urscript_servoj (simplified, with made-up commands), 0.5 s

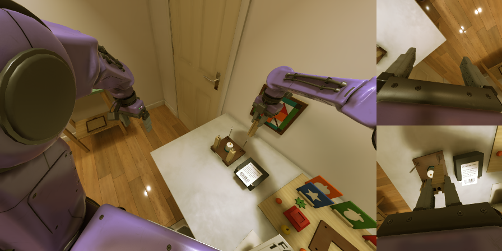R joints 130 6 24 64 1 -85 -93, 618 -165 289, 0 0 -100, -68 -73 0, 23. L joints 170 -19 -24 121 44 -70 -16, 401 330 329, 0 0 -100, 0 100 0, 94. Torso joints 799. Base. Camera 126 24 714, 64 20 -74, 30 -95 0
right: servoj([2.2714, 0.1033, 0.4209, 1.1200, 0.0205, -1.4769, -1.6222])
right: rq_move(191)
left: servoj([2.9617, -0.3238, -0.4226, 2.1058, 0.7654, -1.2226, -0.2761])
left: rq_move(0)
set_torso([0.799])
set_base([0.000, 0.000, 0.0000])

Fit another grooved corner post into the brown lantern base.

right: servoj([2.2246, 0.1095, 0.4130, 1.1560, -0.0410, -1.3684, -1.6848])
right: rq_move(254)
left: servoj([2.9630, -0.3238, -0.4229, 2.1073, 0.7652, -1.2223, -0.2770])
